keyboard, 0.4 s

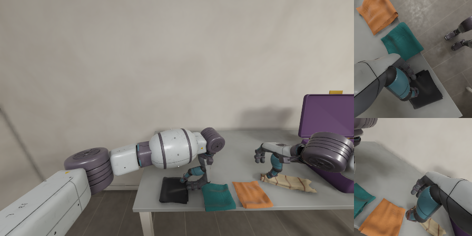R 391 431 431, 0 99 14, 0 -14 99, 55, tips 21 20 153, 30 96 154, 6 96 155. L 48 533 432, -77 63 0, -63 -77 -1, 27, tips 21 -34 153, 30 -82 154, 6 -82 155. Base. Head 0 24. Camera 1389, 0 41 91, 100 0 0

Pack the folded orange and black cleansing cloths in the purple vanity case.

L> d16 r2 j1 z6
